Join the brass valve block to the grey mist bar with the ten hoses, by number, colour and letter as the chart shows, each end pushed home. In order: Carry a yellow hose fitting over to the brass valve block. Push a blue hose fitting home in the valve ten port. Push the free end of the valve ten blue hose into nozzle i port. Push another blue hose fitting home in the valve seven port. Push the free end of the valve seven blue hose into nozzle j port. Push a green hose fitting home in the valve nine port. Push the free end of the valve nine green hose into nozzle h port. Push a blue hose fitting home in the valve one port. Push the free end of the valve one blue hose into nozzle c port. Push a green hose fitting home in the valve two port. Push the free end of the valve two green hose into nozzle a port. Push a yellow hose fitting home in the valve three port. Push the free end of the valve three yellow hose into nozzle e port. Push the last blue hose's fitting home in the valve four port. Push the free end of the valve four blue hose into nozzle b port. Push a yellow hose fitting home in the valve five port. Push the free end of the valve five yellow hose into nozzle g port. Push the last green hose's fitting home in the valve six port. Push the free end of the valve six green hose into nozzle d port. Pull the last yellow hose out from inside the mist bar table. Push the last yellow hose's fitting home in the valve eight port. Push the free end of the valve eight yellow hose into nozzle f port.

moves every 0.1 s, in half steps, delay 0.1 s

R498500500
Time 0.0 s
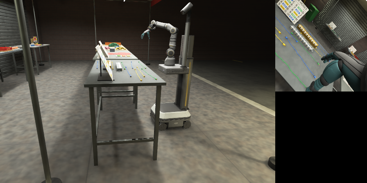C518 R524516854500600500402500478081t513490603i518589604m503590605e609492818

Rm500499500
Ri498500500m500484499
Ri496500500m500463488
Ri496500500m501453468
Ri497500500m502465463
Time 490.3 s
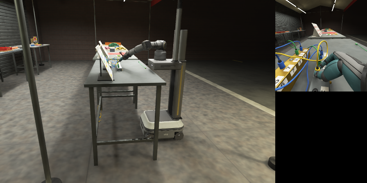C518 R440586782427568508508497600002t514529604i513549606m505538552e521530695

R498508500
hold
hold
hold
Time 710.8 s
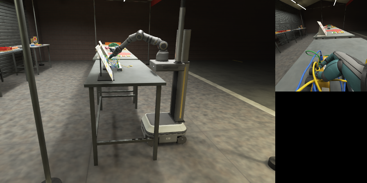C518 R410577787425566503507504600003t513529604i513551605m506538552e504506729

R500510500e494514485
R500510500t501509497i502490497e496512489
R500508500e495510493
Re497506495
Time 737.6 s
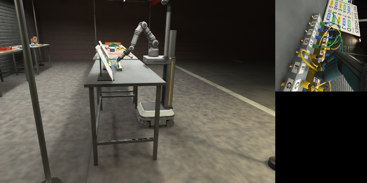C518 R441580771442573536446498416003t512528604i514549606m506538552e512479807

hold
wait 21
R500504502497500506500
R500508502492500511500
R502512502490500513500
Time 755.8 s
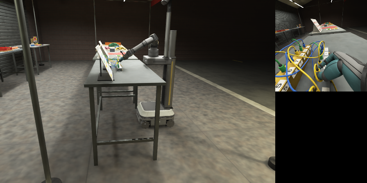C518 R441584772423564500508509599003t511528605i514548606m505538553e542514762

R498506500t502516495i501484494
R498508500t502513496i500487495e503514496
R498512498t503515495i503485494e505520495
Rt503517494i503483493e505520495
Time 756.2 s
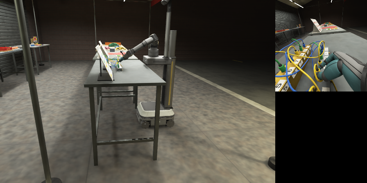C518 R441584772423564500508509599003t511527605i513548606m505538553e542515762

Rt503520493i503481492
Rt503522492i503479491
Rt503523491i504478490
R498504500t503524490i503477489
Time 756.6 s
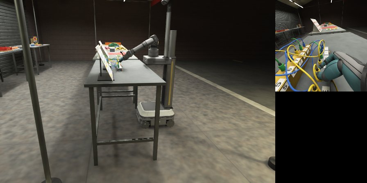C518 R441585772423564500508509599003t512527605i514548606m505538553e543517761

hold
hold
R498502502t503521492i502479491m500500501
R500498502t502511496i500490495m500499504e504506499
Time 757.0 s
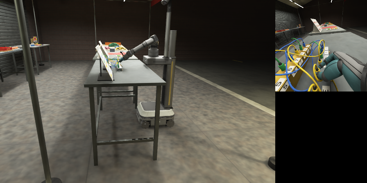C518 R441585772423564500508509599002t511528605i515548606m505538553e543517761

R500498502500500498500t502500499i499502498m500498507e507512497
R500496502505500497500t502496500i499507499m500500505e507514497
R498492500511500494500t502496500i499507500m500500503e507524495
R498490500519500493500t501496500i498506500m500500502e501530494
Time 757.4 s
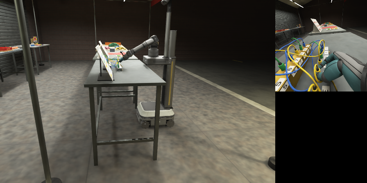C518 R441585772424565501508509599005t512526604i514551605m505536558e544518761

R496488497524500489500t500498500i499502500m500500502e499530496
R496488497526500488500m500500502e488522498
R496488497526500488500t500501500i500499500m500500502
R496488497526500488500
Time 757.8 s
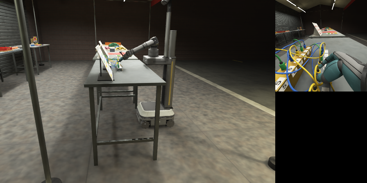C518 R441584772427568508508497600010t513523604i513556605m505536561e544522760

R498490498520500491500
hold
Rt500499500
R500500502502500500500
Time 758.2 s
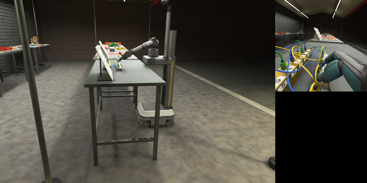C518 R441582771431570516508485599008t513525604i513555605m505536562e542524760

hold
hold
R500498500t500502500i500498500
R502498500t500504500i500496500
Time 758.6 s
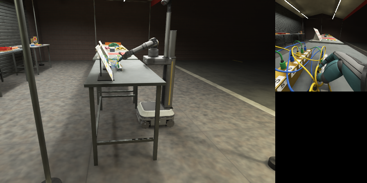C518 R441582772431570517508484598009t513524604i513555605m505536562e542524760

Rt500504500i501495500
Rt500504500i501495500
Rt500504500i501495500
Rt500503499i500497499m500500499
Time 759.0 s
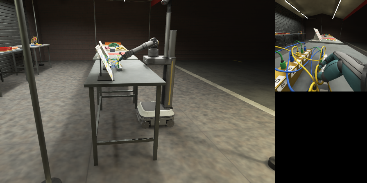C518 R441582771431570517508484598002t513528604i513550605m505536562e542524760

Rt500504499i500496499m500500498
Rm500500497
R500502502
R500504502m500500498
R500508502m500500498
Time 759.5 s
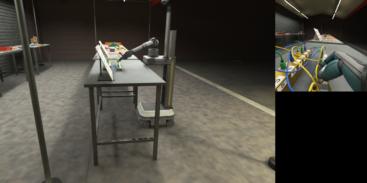C518 R441582771431570517508484598000t513531604i513548605m505536559e542524760

R498512502t500503499
hold
R497510504
hold
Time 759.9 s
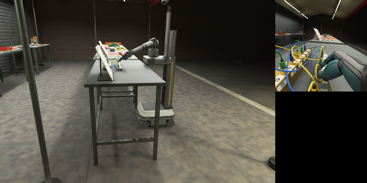C518 R441583771430570517508484598000t514531604i513548605m506537558e542525760

hold
hold
Rt498504499i501495498
R498510502t498505499i501494498
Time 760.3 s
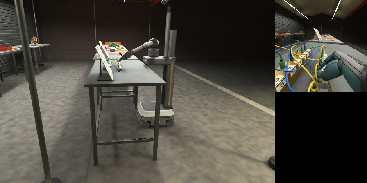C518 R441583772430570517508484598000t515532604i513548605m506537558e542525760

R498512502
R500516502t498506498i501493498
R500518500t498507498i501491497m500500499
R500522500t497504499i501494498
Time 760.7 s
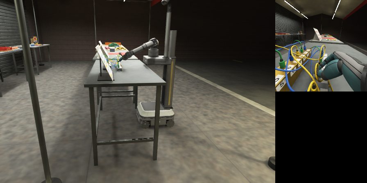C518 R442583772430570517508484598000t517533604i514548605m506537558e542525760

R498522498
R498524500
R496520499
hold
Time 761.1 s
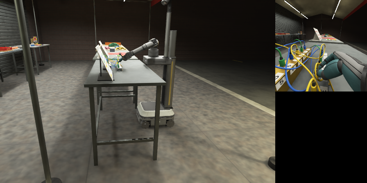C518 R442585771430569517508484598000t517533604i514549605m506537557e542526760

R496508501
R495500503
hold
hold
hold
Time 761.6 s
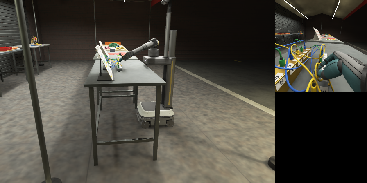C518 R442585771430570517508484598000t516533604i514549605m506537557e542526760

Rt497506498i501492498
Rt498507497i501491497
Rt498508497i501490496
R498502502t498509497i502489496
R498500500t498505498i501494498m500500501
R500498500t497497500i500501500m500500503
R498496500t497492500i499506500m500500504
R500496500t497492501i499506500m500500504
